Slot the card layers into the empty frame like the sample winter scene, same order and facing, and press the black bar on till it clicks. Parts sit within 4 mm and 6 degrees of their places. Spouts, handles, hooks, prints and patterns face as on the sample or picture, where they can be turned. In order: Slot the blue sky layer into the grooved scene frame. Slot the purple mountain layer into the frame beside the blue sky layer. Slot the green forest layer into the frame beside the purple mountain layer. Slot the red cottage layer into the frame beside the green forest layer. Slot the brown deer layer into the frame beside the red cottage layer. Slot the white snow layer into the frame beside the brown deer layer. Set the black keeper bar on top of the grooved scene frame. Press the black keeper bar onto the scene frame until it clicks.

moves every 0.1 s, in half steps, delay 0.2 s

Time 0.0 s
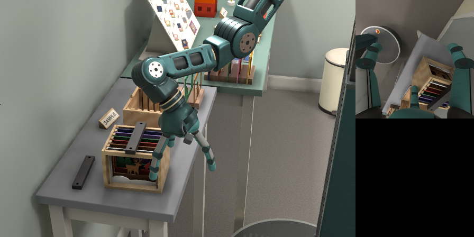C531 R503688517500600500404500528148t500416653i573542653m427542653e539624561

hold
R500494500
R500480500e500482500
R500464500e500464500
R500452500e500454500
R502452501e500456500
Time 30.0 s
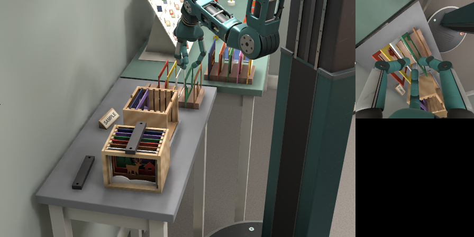C531 R511684652499600500530501405023t500480652i517510652m483510652e558635583

R500514500t500504501i496498500m504498500
Rt500504500i496498500m504497500
Rt500506500i496497500m504497500
R500500500t500505500i496497500m505497500
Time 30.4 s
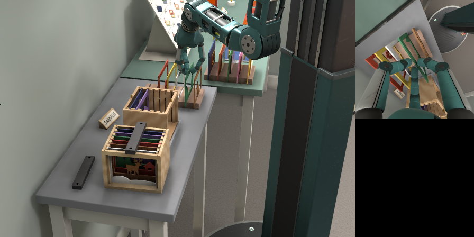C531 R512688652499600500530501405013t500485653i512507652m487507653e558635583

Rt500505500i499500500m505497500
Rt500506499m500500499
Rt500504498i494497497m505497497
Rt500508495i486492493m511493493
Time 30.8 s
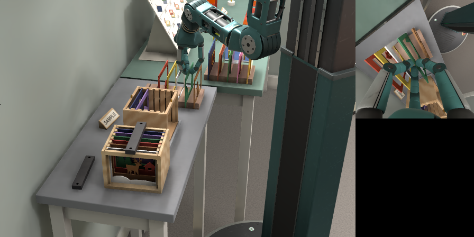C531 R512689652499600500530501405005t500490653i510506654m491505653e558635583

R500498500t500513492i480488487m518490488
R500488500t500514491i479488486m518489487
R501472498t500514492m517490488
R498444492
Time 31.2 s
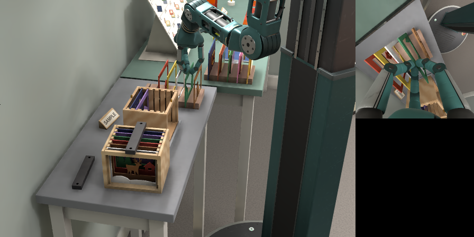C531 R512689652499600500530501405001t500493652i509505653m493504652e558635583

R497420483
R494400474m517490488
R491392467
R483396454
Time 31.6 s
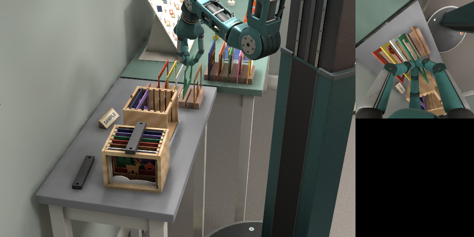C531 R511678650499600501530501405000t500493651i509505653m494504651e558635583

R472410442
R454444422498500496500
R440478408
R429498398498500496500
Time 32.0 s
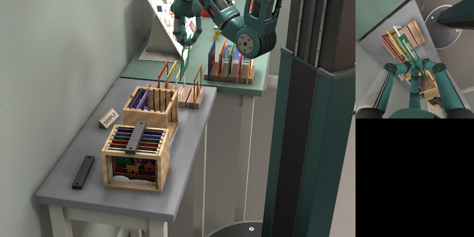C531 R508657641499600501530501405000t500493651i509505653m494504651e555635585

R429502398498500496500
R430504401498500496500
R432502402498500496500
R438502411
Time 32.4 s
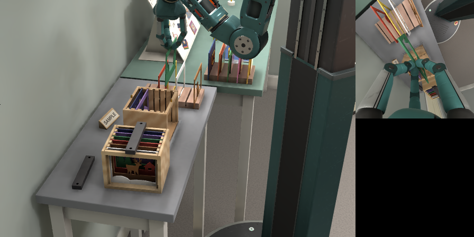C531 R495655621502600501530500405000t500493651i509505653m494504651e550634583

R445504421497500498500
R463508445
R478512468498500499500
R492512487
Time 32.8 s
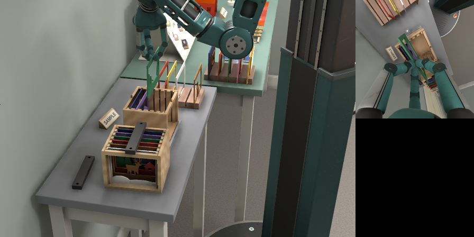C531 R482656603504600500530499405000t500493651i509505653m494504651e541633580

R497510498
hold
hold
R500500500
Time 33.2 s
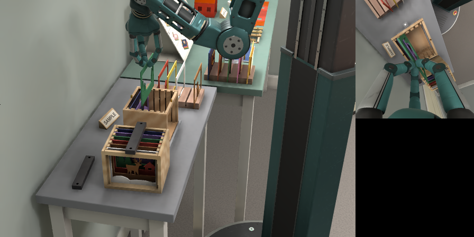C531 R479658598505600499530498405000t500493651i509505653m494504651e539632579

hold
hold
R502504501
R503506499498500499500
R501512498
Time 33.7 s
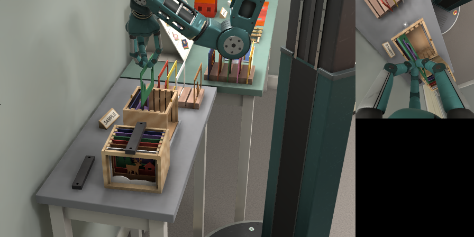C531 R479658598505600499530498405000t500493651i509505653m494504651e539632579

R500518500
R500530500
R500544500
R500566500
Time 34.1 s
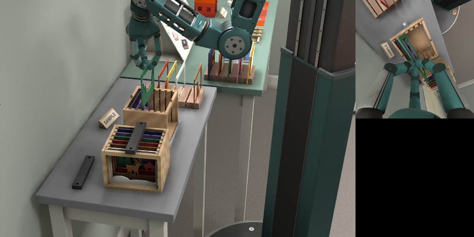C531 R479660598505600498530497405000t500493651i509505653m494504651e540633579

R500582500
R500586500
R500578500
R501558498
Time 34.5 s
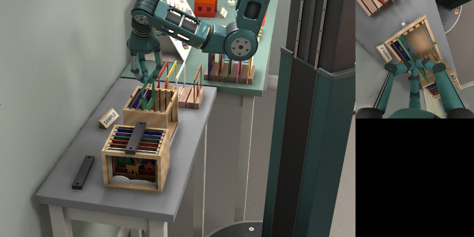C531 R480673598506600498530497405000t500493651i509505653m494504651e545634579

R501536498
R500516500
R502506501
hold
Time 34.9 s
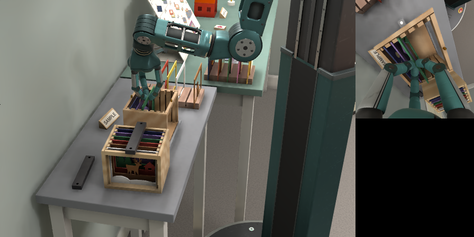C531 R479686598505600498530497405000t500493651i509505653m494504651e547634579

hold
R500500500t500510494i484491490m513492491
R500502500t500503498i494497497m505497497
Rt500499500i501500500m499500500
Rt500499500m499501500
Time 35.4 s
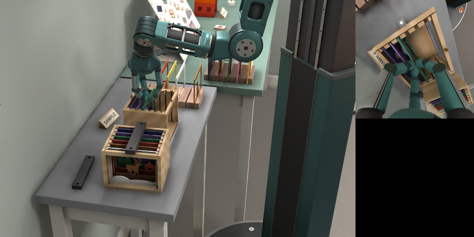C531 R479686598505600499530497405000t500493651i509505653m494504651e548634579

Rt500498500i501501500m498501500
R501498498t500498500i501501500m498501500
R501486498t500494500i504502499m495503500
R501468503t500487500i509505499m488507500
R503444517t500484500i509505499m485509500
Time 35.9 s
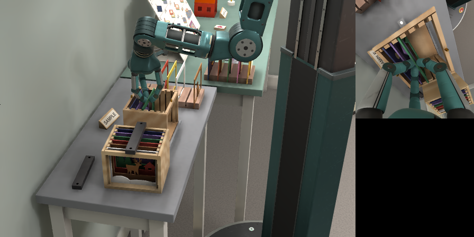C531 R479687598505600499530497405005t500490652i512507653m492505652e547634579

R507430539t500490500m490506500
R513450577502500501500t500497500m496502500
R518482612501500503500m500500501
R522502630501500503500
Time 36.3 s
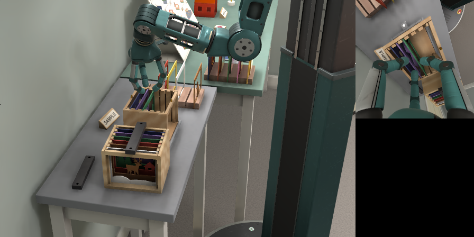C531 R480677602505600499530497405032t500475652i520511652m479512652e547634580

R523506632502500504500
R524506631
R524506631502500504500
R521506621502500504500
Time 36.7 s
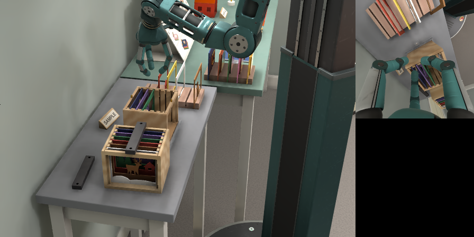C531 R484675626503600498530498405033t500476652i521512652m478513653e546634585

R518508607
R511514576503500502500
R508520542
R503522514
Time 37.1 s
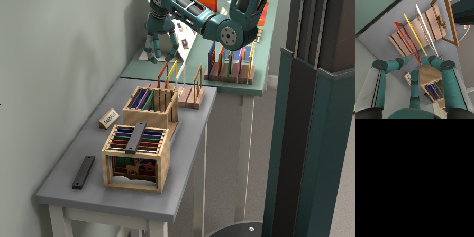C531 R489676651501600499530499405032t500476652i521512652m478512653e543632594

R501518503
hold
hold
hold
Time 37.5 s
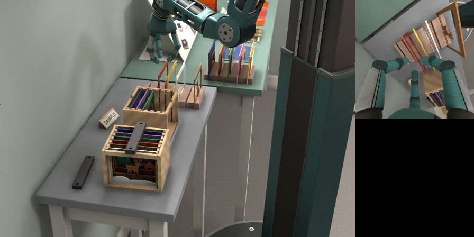C531 R490680657500600500530500405032t500476652i521512652m478512653e543632596

R500504500t500502501i498499501m503498500
R499510497t500504501i496498501m505497500
R499520497t500504500i496498500
R499526497t500506500i495497500m505497500
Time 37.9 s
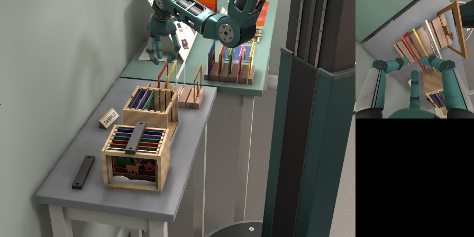C531 R490681657500600500530500405032t500476652i521512652m479512653e543632595

R501528498t500506500i495497500m505497500
R501526498t500505500i495497500m505497500
R500522500t500506500i495497500m505497500
R500514500t500506500i494497500m505497500
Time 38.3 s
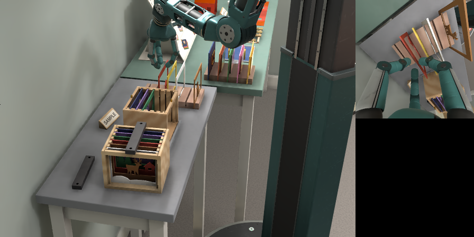C531 R489685656500600500530500405019t500483653i516509653m485509653e543632595

R500506500t500505500i495497500m505497500
Rt500506499i494497499m505497499
Rt500501499i499499499m506497499
Rt500504498i493496496m505497497
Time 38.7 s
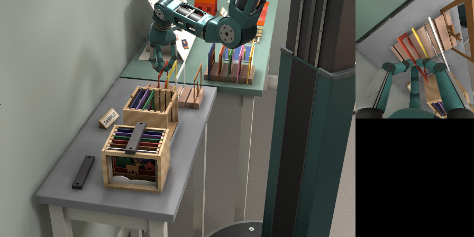C531 R489689656500600500530500405006t500489653i511506654m490506653e543632595

Rt500509495i486492491m511493492
Rt500514492i479488486m517490487
Rt500514492i479488486m518489487
R500498500
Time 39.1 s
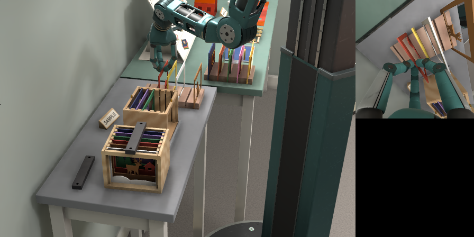C531 R490689656500600500530500405002t500491652i510506653m493504652e544632595

R500484500
R499466497
R497436491
R495408479
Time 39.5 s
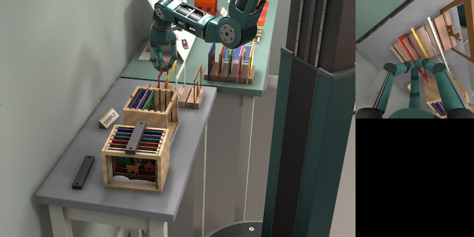C531 R490688656500600500530500405000t500493651i509505653m494504651e544632595

R492386470
R492382458
R491400436
R489428410498500496500
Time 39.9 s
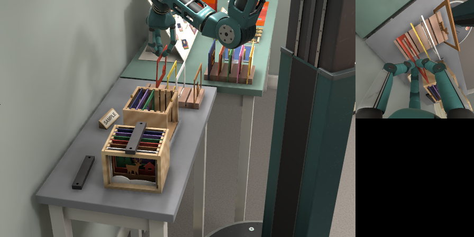C531 R489671653500600501530501405000t500493651i509505653m494503651e542632595

R489464386
R489488371498500496500
R489500364498500496500
R490502367496500495500
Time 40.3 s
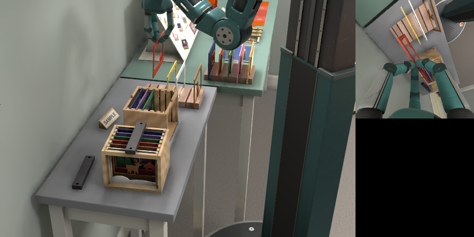C531 R487655636501600500530500405000t500493651i509505653m494503651e540632591

R491504375
R491506389498500496500
R492510419
R494514452
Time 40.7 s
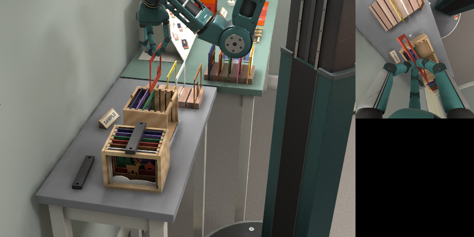C531 R485655609503600500530499405000t500493651i509505653m494503651e543633582

R499514480
R499512494498500499500
R500506500
hold
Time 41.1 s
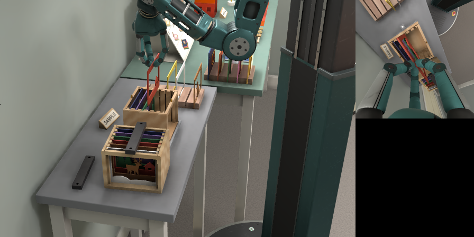C531 R484657597504600499530498405000t500493651i509505653m494503651e543633579

hold
hold
R500502500501500498500
R500506500
R500512500501500498500
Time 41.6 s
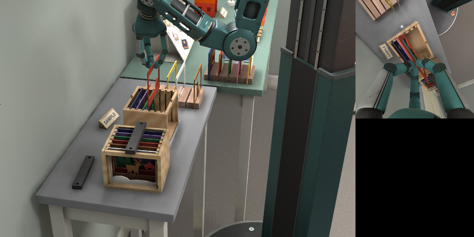C531 R484658597505600499530497405000t500493651i509505653m494503651e543633579

R501518498
R501530498
R501542498
R500564500
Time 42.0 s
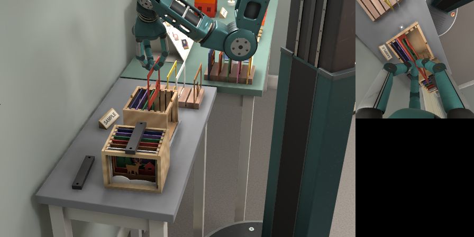C531 R484661597506600500530498405000t500493651i509505653m494503651e544634579

R500580500
R500586500
R500578500
R500558500
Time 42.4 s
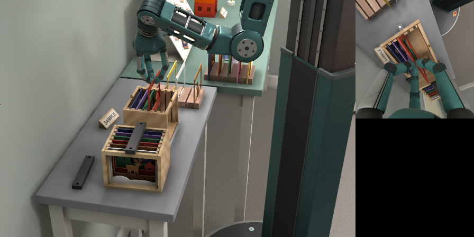C531 R484673597506600500530498405000t500493651i509505653m494503651e549634579

R500536500
R500518500
hold
hold
